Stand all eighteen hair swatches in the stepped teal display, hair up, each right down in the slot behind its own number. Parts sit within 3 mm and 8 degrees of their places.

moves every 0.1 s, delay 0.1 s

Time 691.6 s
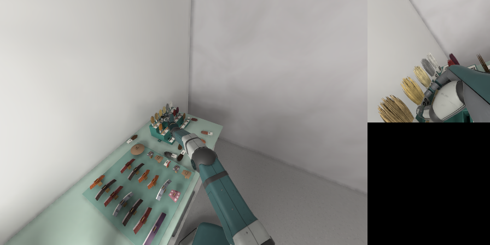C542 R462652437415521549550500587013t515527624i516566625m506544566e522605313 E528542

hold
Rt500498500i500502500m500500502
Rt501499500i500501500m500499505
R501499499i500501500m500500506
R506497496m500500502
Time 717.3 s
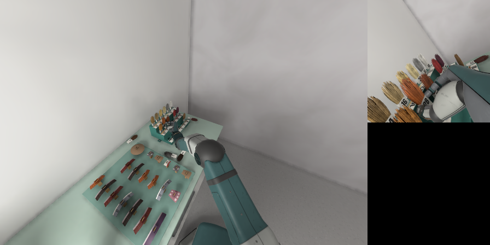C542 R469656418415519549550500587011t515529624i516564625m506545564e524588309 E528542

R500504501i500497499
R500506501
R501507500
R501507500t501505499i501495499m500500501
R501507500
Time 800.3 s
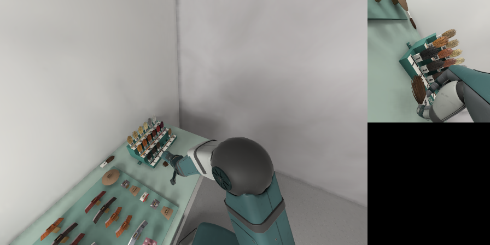C542 R483669355504592540426476563010t515529624i516565625m507543567e529551279 E528542

R515496510492519518500
R516497510493518517500
R517497510493517516500
R516496510494515514500
R514497508496512511500
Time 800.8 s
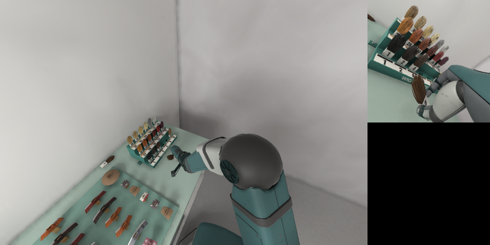C542 R490667359485595528460468586010t515529624i516565625m507543567e533551281 E528542

R510498505498507506500
hold
hold
hold
hold
B499500500
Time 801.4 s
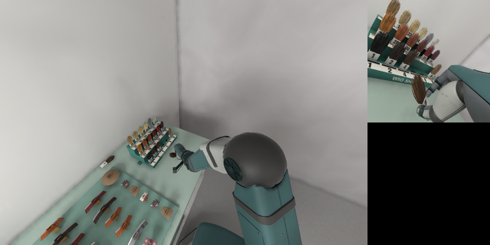C542 R493667361482594528467468589010t515529624i516565625m507543567e534551281 E528542

B491500500
B476500500
B460500500
B451500501
B450500501
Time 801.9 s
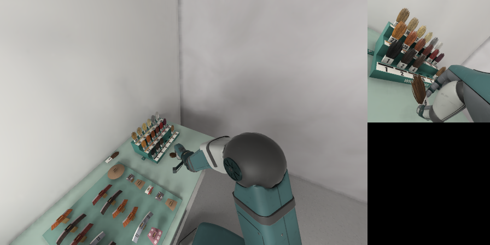C542 R493667361482594528466468589010t515529624i516565625m507543567e534551281 E528542

B457500500
B470500500
B486500500
hold
hold
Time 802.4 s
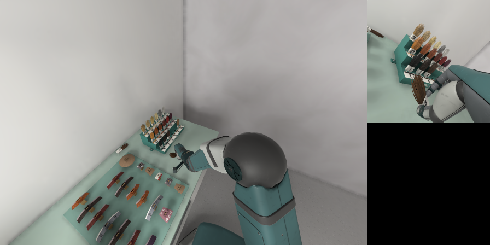C542 R493667361482594528467468589010t515529624i516565625m507543567e534551281 E528542

hold
hold
hold
R499499514499504504500
R498499529497508508500
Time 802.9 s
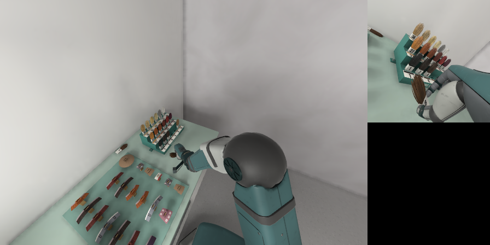C542 R492666363481594528469467589010t515529624i516565625m507543567e534551282 E528542

R498500538496511511500
R498499541495513515500
R499498542495515517500t500505499i500495499m500501499
R500499542494516519500t500506499i500494499m500501498
R500499541495516520500t501507499i501493499m500501498
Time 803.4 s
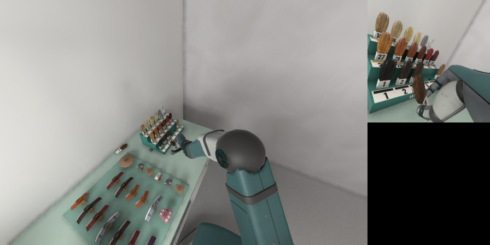C542 R490666384461589526502473596010t515529624i515564625m507544566e533560292 E528542

R500499541495516520500t501508498i501492498m500501497
R500500541495515520500t501509498i501491498
R499500541495515520500
R499500542496514519500t501510498i502490498
R499500543496513517500i502490497
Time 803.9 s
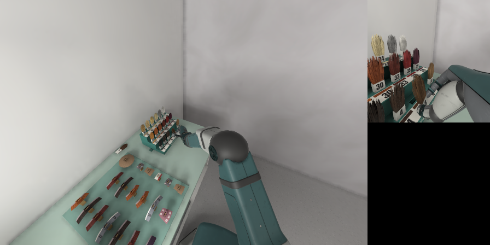C542 R488665407439573532536490593010t515530624i515564625m507545563e533572302 E528542

R499499540497510514500
R500499533498508511500
R501499519
hold
Rt501508498i501492498
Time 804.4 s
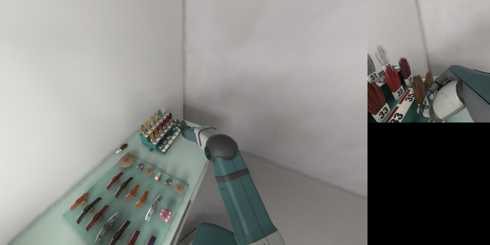C542 R487665421432564537547500588010t515530624i516564625m507545563e532581308 E528542

R501500500t501505499i500496499
Rt501504499i500497499m500499501
R501503500t500504499m500499502
R501506501m500499503
R501507501500501501500
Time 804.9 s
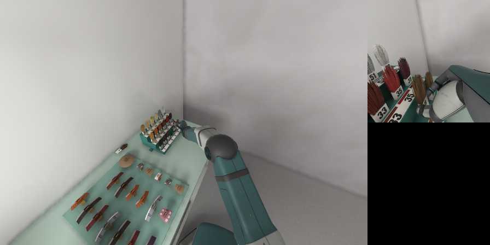C542 R488666421432564537547499588010t515529624i515565625m507544565e532582309 E528542

R501507501
R501507500500500500500
R500507500
hold
hold
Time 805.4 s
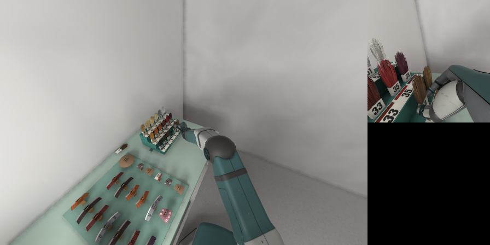C542 R488670422432564537548500588010t515529624i515565625m507544566e532584310 E528542

hold
R500502500
R500505500
R501506500
R501505500t500503499
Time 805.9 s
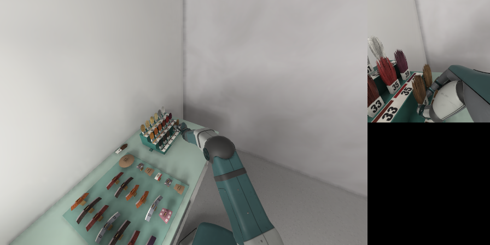C542 R488671422432564537548500588010t515529624i515565625m507544566e532585310 E528542

Rt500501500i500499500
R500502500t500499500i500501500
Rt500497500i500504500
Rt500496500i500504500
hold
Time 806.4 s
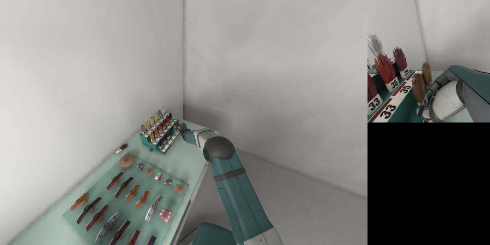C542 R488672422432564537548500588015t515526624i515568625m507544566e532586310 E528542

Rt500497500m500500503
Rm500499505
R501499499m499500506
R507498496500501500500
R512496493
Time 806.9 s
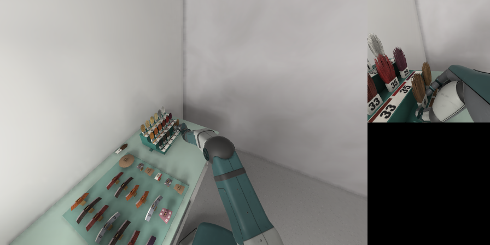C542 R489672421432564537548500588018t515524624i516570625m506544572e532585310 E528542

R515495491500502500500m500500502
R514495492
R508497495500501500500
hold
hold
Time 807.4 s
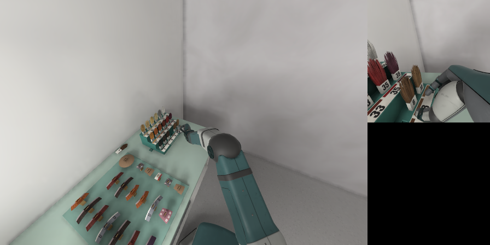C542 R494670418433563539550500587018t515524624i516570625m506543574e534580308 E528542

R501500500
R501500500
B503500500
B514500500
B530500500
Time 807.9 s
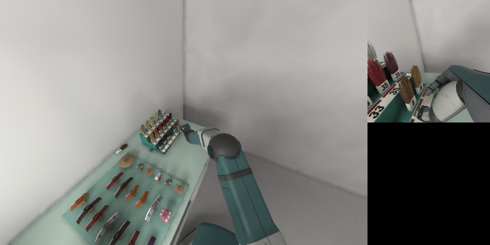C542 R495670418433564539550499586018t515524624i516570625m506543574e535580309 E528542

B544500500
B552500500
B553500500
B549500500
B539500500
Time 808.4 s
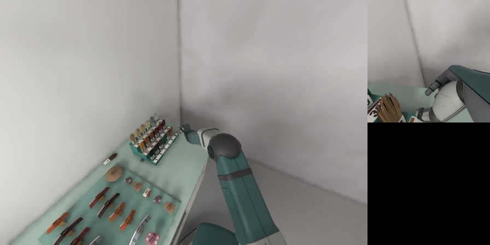C542 R495670418433564539550500586018t515524624i516570625m506543574e534580308 E528542

B525500500
hold
hold
hold
hold
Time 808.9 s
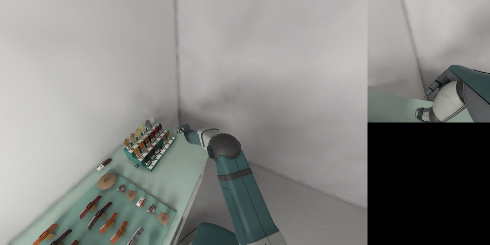C542 R495670418433564539550500587018t515524624i516570625m506543574e535580309 E528542

hold
hold
hold
R500483500t500497500i500503500
R500465500t500486500i500515500
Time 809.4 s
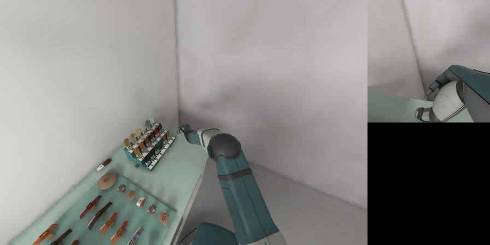C542 R495668418433564539550500586019t515523624i516570625m506543574e535579307 E528542

R500452499t500486500
R498448498499499499500
R489449490499497499500
R478455479500495499500
R466472468500493499500
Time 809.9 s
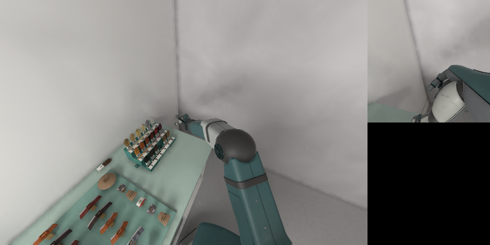C542 R490642413433565536547499588040t515509624i516584625m506544574e536563297 E528542

R457489461499491499500
R453498459499490499500
R453500458499490499500
R453500457499490499500
R452500457499489499500
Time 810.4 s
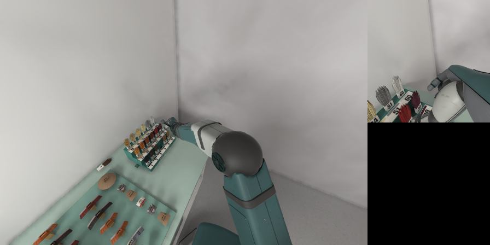C542 R466639391429566523531500595040t515509624i516584625m506544574e529556286 E528542

R452499457500489499500
R452500457500489499500
R452499457499489498500
R452499457499489498500
R452500456500489499500
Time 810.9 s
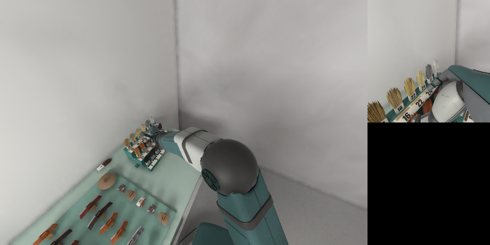C542 R441639368428569508511500599040t515509624i516584625m506544574e522554278 E528542

R453500456500489499500
R453500457500489499500
R452500457500489499500
R451501458500489499500
R451505461500490499500
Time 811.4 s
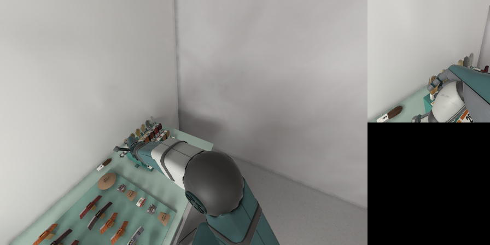C542 R416639345429570494490499600040t515509624i516584625m506544574e513555272 E528542

R451516476500492499500
R451530493500494499500
R455540508500496499500
R460543517500498499500
R464543521
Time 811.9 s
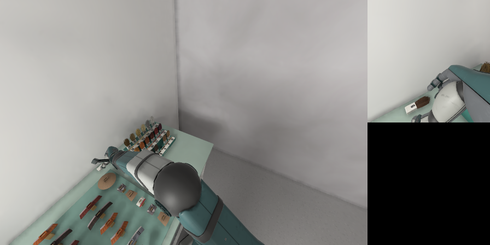C542 R391655343432572486480500598040t515509624i516584625m506544574e496574278 E528542

R466541521
R471536519501500500500
R478529517501500500500
R488516511
R497505505
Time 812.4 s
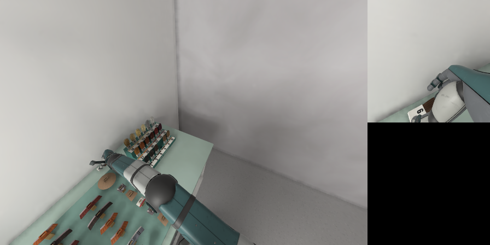C542 R377672351433573485479500598040t515509624i516584625m506544574e487601284 E528542

hold
hold
hold
hold
R501504501500500499500
R501508501
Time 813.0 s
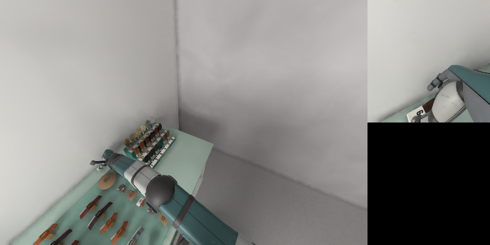C542 R377672351433573486479500598040t515509624i516584625m506544574e487602284 E528542

R500510500501499499500
R500511500501499499500
R500511500
R500509500
hold
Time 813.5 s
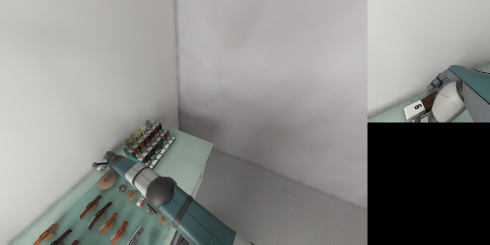C542 R377678351434574485478500598040t515509624i516584625m506544574e486606284 E528542

R501502500
Rt500506500i500495500
hold
Ri499495500
R500500500t499504500i500495500
